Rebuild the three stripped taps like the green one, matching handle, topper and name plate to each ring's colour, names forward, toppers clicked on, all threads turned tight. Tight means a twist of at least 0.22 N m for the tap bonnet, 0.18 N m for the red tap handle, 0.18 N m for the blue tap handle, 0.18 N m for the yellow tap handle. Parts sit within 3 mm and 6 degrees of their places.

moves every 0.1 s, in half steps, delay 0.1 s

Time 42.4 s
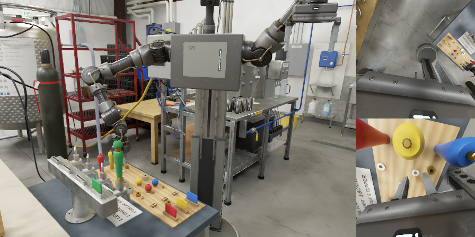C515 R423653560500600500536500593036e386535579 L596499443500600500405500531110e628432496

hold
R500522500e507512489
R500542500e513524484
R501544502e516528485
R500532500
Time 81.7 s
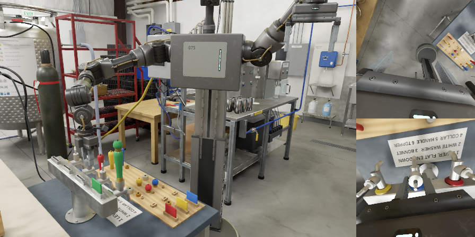C515 R403618493500600500572500430033e394527548 L596499442500600500405500531110e628432496

R500498500500530500500
hold
hold
R500500500500500500510
R500500500500500500509
hold
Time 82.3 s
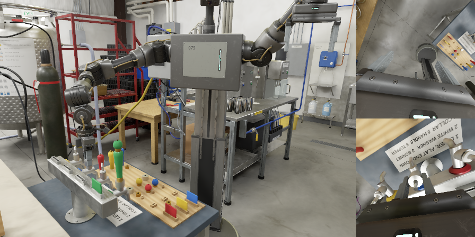C515 R403618493500600499554499416033e394528549 L596499442500600500405500531110e628432496

hold
R500500500500492500500
R500500500500452500500
R500498500500406500500
R500498500500380500500
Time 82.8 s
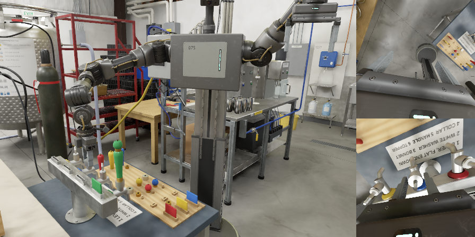C515 R403618493500600500571500430042e394527549 L596499442500600500405500531110e628432496

R500500500500374500500e496476493
R501500502500374500500
R500498500500376500500
R500500500500376500500
R501500502500374500500e501476489
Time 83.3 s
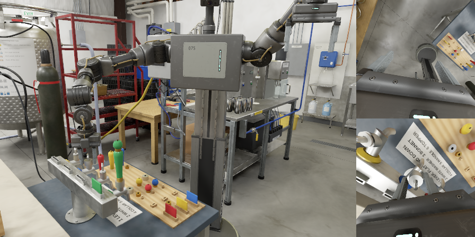C515 R403618493501600500595499533042e394522547 L596499442500600500405500531110e628432496

R501500502500374500500
R500498500498374501500
R500500500500374500500
R500500500500374500500
R500500500500374500500e504472486
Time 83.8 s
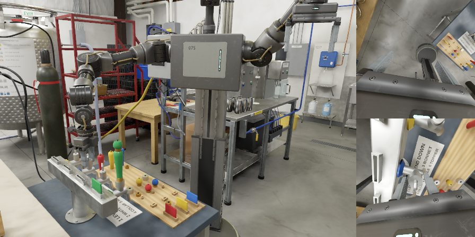C515 R403618493500600501512499599042e394517544 L596499442500600500405500531110e628432496

R500500500500374500500
R500498500500374500500
R501498502500374500500
R501498502500374500500
R499500498500374500500
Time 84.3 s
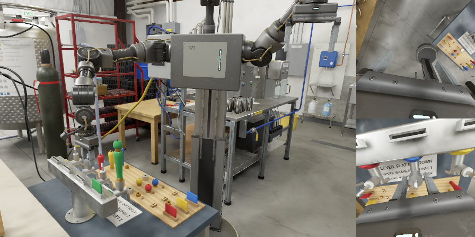C515 R403618493500600501410499544042e396510540 L596499442500600500405500531110e628432496

R498500501500374500500e500496497
R500500500500376500500
R500500503500376500500e497504505
R500498500500382500460
R498500501500422500460
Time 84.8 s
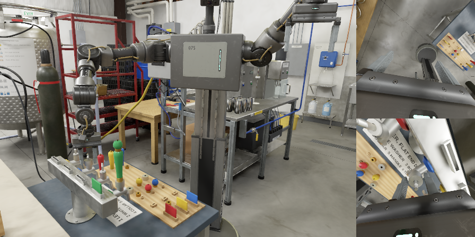C515 R403618493499600500414499448042e396509540 L596499442500600500405500531110e628432496

R500500500500468500460
R500500500500494500465
R500500500500510500500
R500500500499550498500
R500500500499596498500
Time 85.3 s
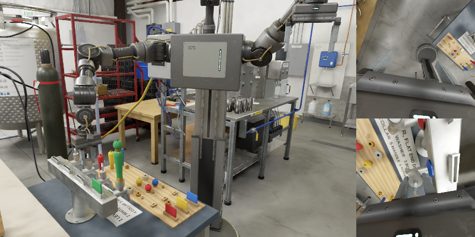C515 R403618493499600500425499434033e396508540 L596499442500600500405500531110e628432496

R500500500500622500500
R500500500500624500500
R500500500500626500500
R500500500500626500500
R500500500500626500500
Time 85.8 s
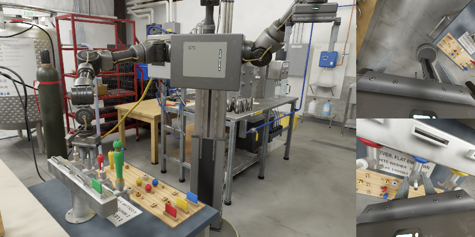C515 R403618493500600501410500543033e394516544 L596499442500600500405500531110e628432496

R500500500500626500500e499518506
R500500500500628500500
R500500500500628500500
R500500500500626500500
R498500501500624500500
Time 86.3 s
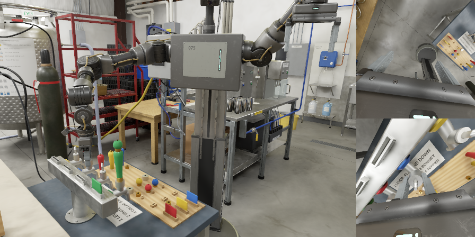C515 R403618493500600501489499599033e394520545 L596499442500600500405500531110e628432496

R498500501500626500500
R498500501500626500500e499516508
R498500501500626500500
R498500501500626500500
R498500501500626500500e501514507
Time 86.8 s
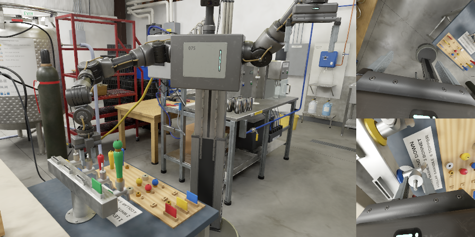C515 R403618493501600500590499544033e394526548 L596499442500600500405500531110e628432496

R498500501500626500500e500502503
R500500503500626500500
R500500503500624500500e498496501
R501500502500624500500
R501500502500616500500
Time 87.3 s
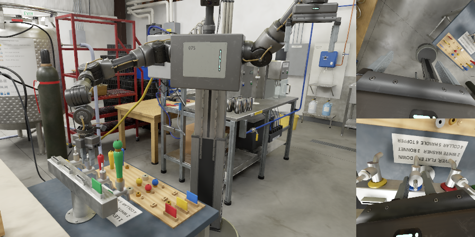C515 R403618493500600500585500448033e394527549 L596499442500600500405500531110e628432496

R501500502500578500500
hold
R501500502500506500500
hold
hold
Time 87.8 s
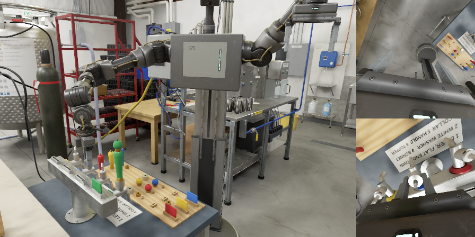C515 R403618493500600500553500415033e395529549 L596499442500600500405500531110e628432496

R501500502500498500510
R501500502500498500509
hold
hold
R500500500500474500500
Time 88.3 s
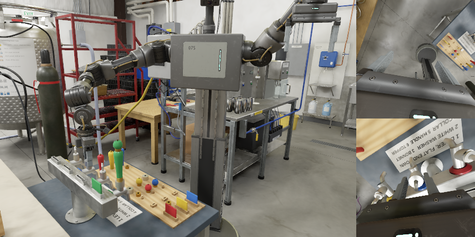C515 R403618493500600500554500416042e395529549 L596499442500600500405500531110e628432496

R499500498500426500500
R500500500500390500500e496478493
R500498500500376500500
R500498500500374500500
R500500500500372500500
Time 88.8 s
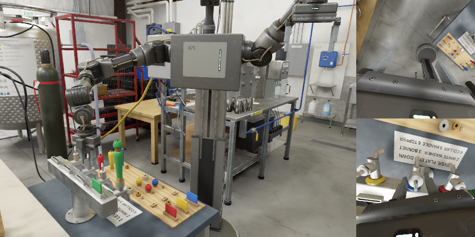C515 R403618493500600500597500478042e394525548 L596499442500600500405500531110e628432496

R501500502500374500500
R500498500500376500500e500476487
R500500500500376500500
R502500499500374500500
R500500500500376500500
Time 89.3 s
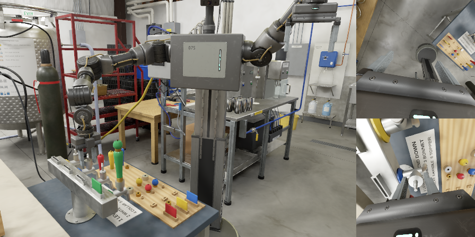C515 R403619493501600500562500578042e394520546 L596499442500600500405500531110e628432496

R500498500500374500500
R500498500500374500500e503472487
R501500502500374500500
R500500500500374500500
R500500500500374500500
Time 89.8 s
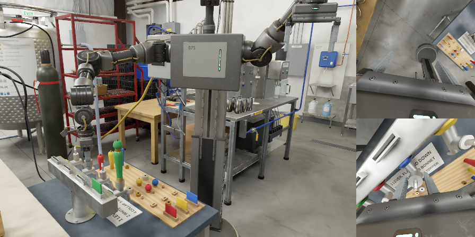C515 R403618493500600501447499585042e395514542 L596499442500600500405500531110e628432496

R500498500500374500500
R500498500500376500500e505474488
R500500500500374500500
R500500500500374500500e502492496
R500500500500376500500e498502504
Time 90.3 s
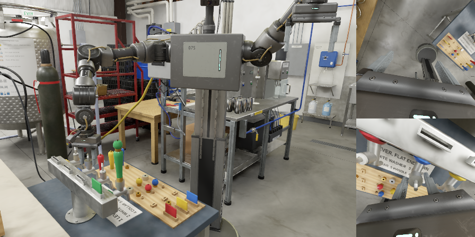C515 R403618493499600501401499490042e396509539 L596499442500600500405500531110e628432496

R498500501499374498500e495504507
R498500501500400500460
R500500503500448500460
R502498499500486500460
R500500500500500500463
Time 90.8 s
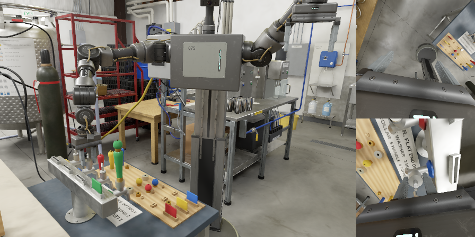C515 R403618493499600500429500430033e396509540 L596499442500600500405500531110e628432496

hold
hold
R500500500500528500500
R500500500500574500500
R500500500500610500500
R500500500500624500500
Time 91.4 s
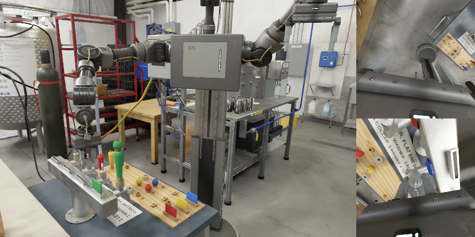C515 R403618493499600500415500448033e395510541 L596499442500600500405500531110e628432496

R500500500500626500500
R500500500500626500500
R500500500500628500500
R500500500500628500500
R500500500500626500500
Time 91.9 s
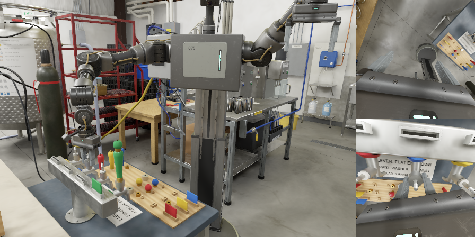C515 R403618493500600501415499553033e394517544 L596499442500600500405500531110e628432496

R500500500500626500500
R500500500500626500500e501518507
R500500500500624500500
R498500501500626500500
R498500501500626500500
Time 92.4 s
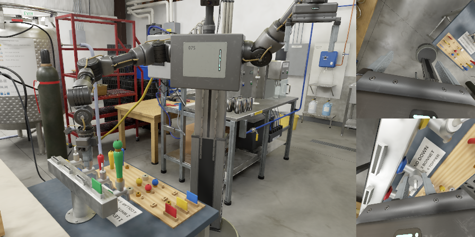C515 R403619493501600501511499599033e394522546 L596499442500600500405500531110e628432496

R498500501500626500500
R498500501500626500500e501514507
R498500501500626500500
R498500501500626500500e498502501
R498500501500626500500
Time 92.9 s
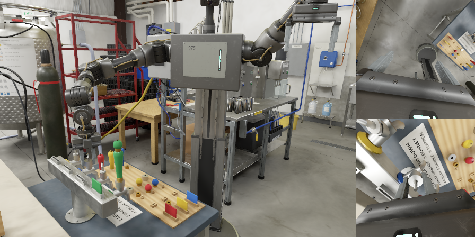C515 R403619493501600500597499523033e394527549 L596499442500600500405500531110e628432496

R500500503500624500500e499496498
R500500503500626500500
R501500502500626500500
R501500502500598500500
R501500502500552500500
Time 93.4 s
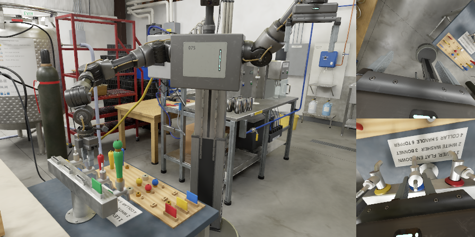C515 R403619493500600499564500423033e395530549 L596499442500600500405500531110e628432496

hold
hold
hold
R501500502500500500510
R501500502500500500509
hold
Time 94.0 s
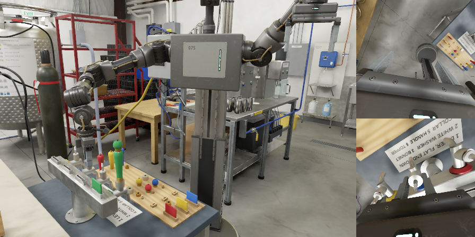C515 R403619493500600499553500415033e395530550 L596499442500600500405500531110e628432496

hold
hold
hold
R500498500500474500500
R500498500500426500500e496484495
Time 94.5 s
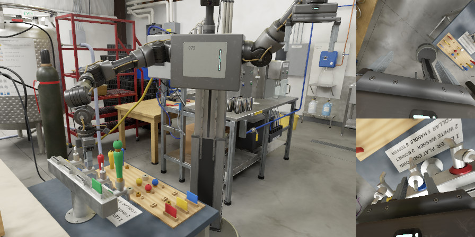C515 R403619493500600500559500419042e395530549 L596499442500600500405500531110e628432496

R500500500500392500500
R500500500500378500500
R500500500500376500500
R500498500500376500500e498476491
R500498500500376500500
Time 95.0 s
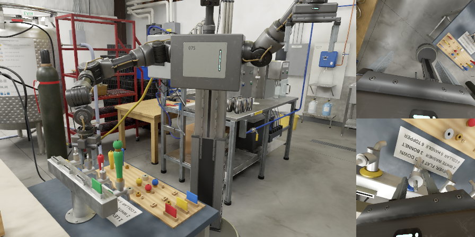C515 R403619493500600500600500498042e394526548 L596499442500600500405500531110e628432496

R500498500500376500500
R500500500500376500500
R500500500500378500500
R500500500500376500500e501476489
R501500502500378500500
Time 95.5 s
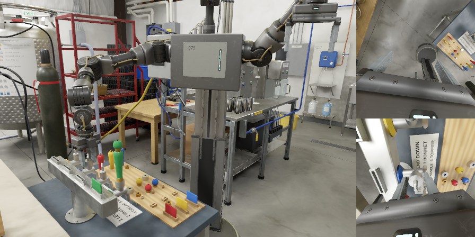C515 R403619493501600500537499593042e394520545 L596499442500600500405500531110e628432496

R500498500500378500500
R500500500500376500500
R500500500500376500500e502476490
R500500500500376500500
R500498500500376500500
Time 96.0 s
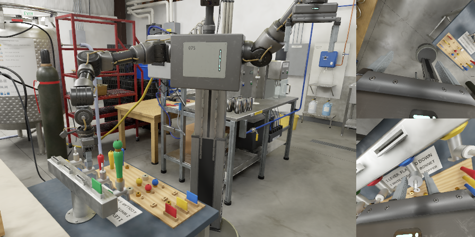C515 R403619493500600501443499582042e395515543 L596499442500600500405500531110e628432496

R500498500500378500500e505474488
R500500500499378498500
R500500500499376498500e502484496
R501500502500376500500
R500498500500378500500e500498500
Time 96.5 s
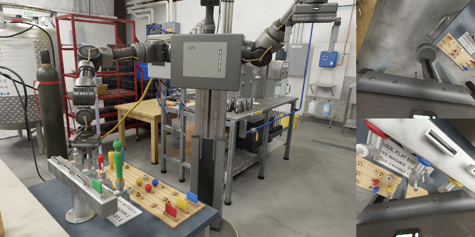C515 R403619493500600500401500486042e396510540 L596499442500600500405500531110e628432496

R500500500500378500500e498506504
R498502501500378500500
R500500500500402500460e500498503
R502498499500450500460
R501500502500486500461
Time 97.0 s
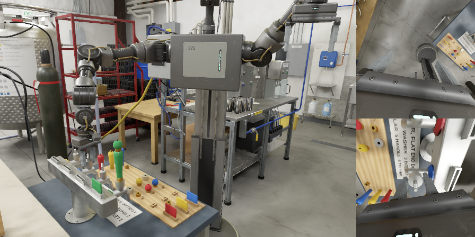C515 R403619493500600500455500411033e396509540 L596499442500600500405500531110e628432496

R500500500
R500500500500528500500
R500500500500576500500
R500500500500610500500
R500500500500622500500
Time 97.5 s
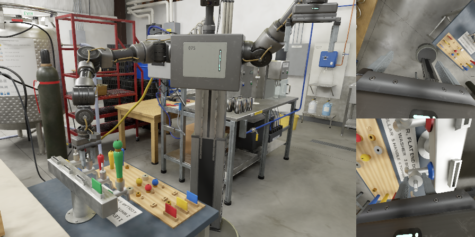C515 R403619493500600500429500429033e395511541 L596499442500600500405500531110e628432496

R500500500500626500500
R500500500500626500500
R500500500500626500500e497518513
R500500500500628500500
R500500500500626500500
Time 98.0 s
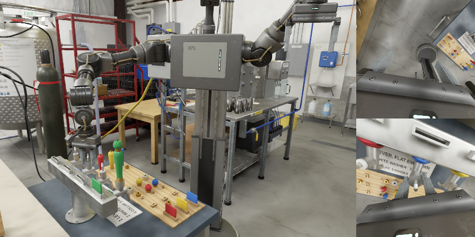C515 R403619493500600501405500532033e394517544 L596499442500600500405500531110e628432496

R500500500500626500500
R500500500500626500500
R500500500500628500500
R500500500500628500500e501516507
R500500500500626500500
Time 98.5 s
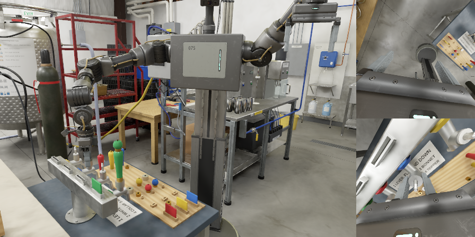C515 R403619493501600500500500600033e394524547 L596499442500600500405500531110e628432496

R500500500500624500500
R500500500500626500500
R500500500500628500500e501514504
R500500500500626500500e500502500
R500500500500628500500
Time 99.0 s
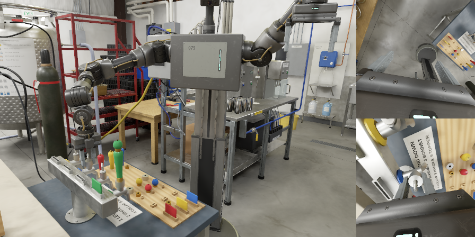C515 R403619493500600500584500554033e394527548 L596499442500600500405500531110e628432496

R500500500500626500500e500498500
R500500500500600500500
R500500500500552500500
R500500500500474500500
hold
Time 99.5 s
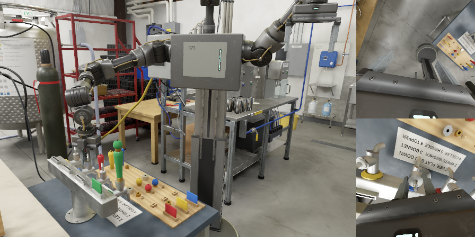C515 R403619493500600500598500482033e394527549 L596499442500600500405500531110e629432496

hold
hold
hold
R501500502500542500500
R500500503500586500500e500502500
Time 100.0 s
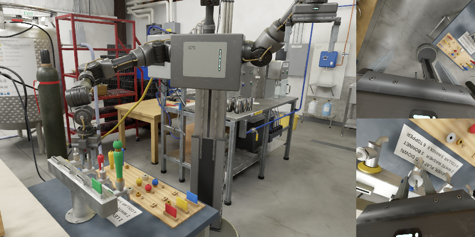C515 R403619493500600500599500488033e394527549 L596499442500600500405500531110e629432496

R500500503500612500500
R499500498500606500500
R499500498500570500500
hold
R498500501500506500500
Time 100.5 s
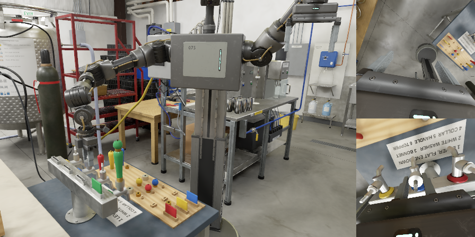C515 R403619493500600500568500427033e395529549 L596499442500600500405500531110e629432496

hold
hold
R498500501500500500510
hold
hold
R500500500
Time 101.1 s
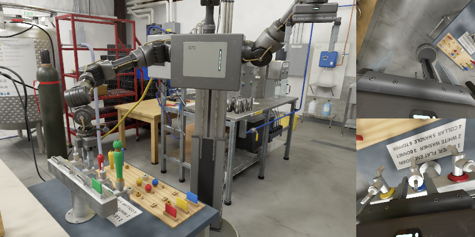C515 R403619493500600500568500427042e395529549 L596499442500600500405500531110e629432496

R502486499500498500500e496486498
R502462499500494500500e489462496
R509436508500472500505e478432502
R527422527500436500500e472408510
R548428546500410500500e473406517
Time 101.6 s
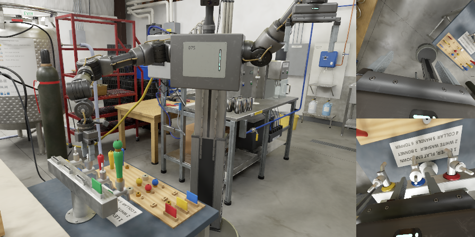C515 R405608495500600500582500443047e391517550 L596499442500600500405500531110e628432496

R565446558502398499500e481436518
R575480557502394499500e492472509
R579512544502392499500
R582544528502392499500
R583570513500396500500
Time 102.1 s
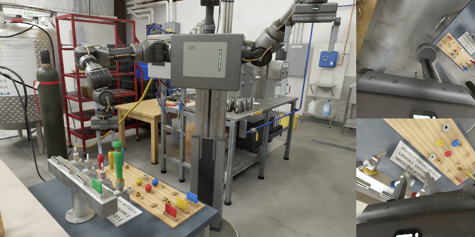C515 R424605507500600500594500533047e390510550 L596499443500600500405500531110e628432496

R579592505500396500500
R572606500500394500500
R558616499500394500500
R546620499500394500500
R530616499500402500500
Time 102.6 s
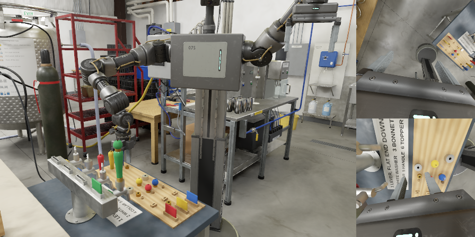C515 R441632508500600501529499596047e401528539 L596499442500600500405500531110e629432496

R519604498499414498500e542552476
R507580499497436500500
R503552500497462500500
R500528500498484501500
hold
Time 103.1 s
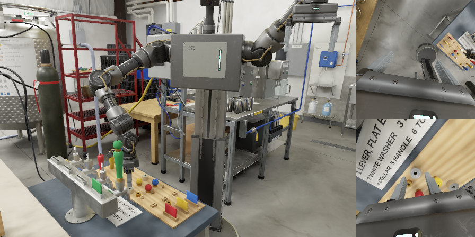C515 R443650508500600500481500598047e408537535 L596499442500600500405500531110e628432496

hold
hold
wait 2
R500522500
R500544500
R501550502
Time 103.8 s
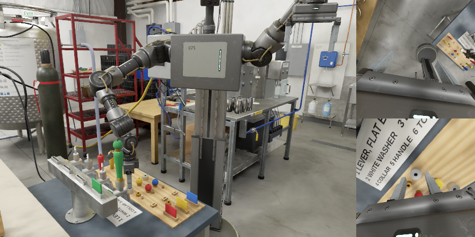C515 R443654508500600500480500598047e411541535 L596499442500600500405500531110e628432496

R500536500
R500520500
hold
hold
R500500500500500500460
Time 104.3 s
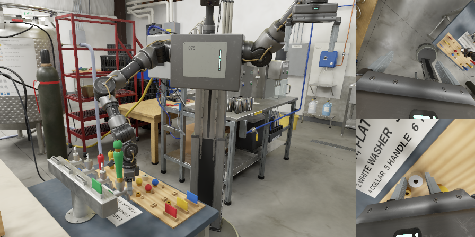C515 R443661508500600500480500598047e413544535 L596499442500600500405500531110e628432496

R500500500500500500460
R500500500500500500460
R500500500500500500460
hold
hold
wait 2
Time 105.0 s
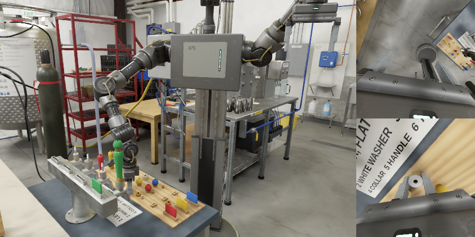C515 R443661508500600500480500598033e413544535 L596499442500600500405500531110e628432496

R500474500500484500500
R499444498500464500500
R494408492500434500500e471418480
R490384490502410499500e465404485
R483370483502398499500e462396492
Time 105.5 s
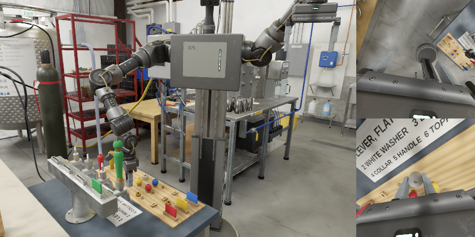C515 R443647507500600499449500586033e409536533 L596499442500600500405500531110e628432496

R477368475500392500500e468394495
R468370464501390502500e475398497
R462378456501392502500e480410504
R460392442503392500500
R459408428502392499500
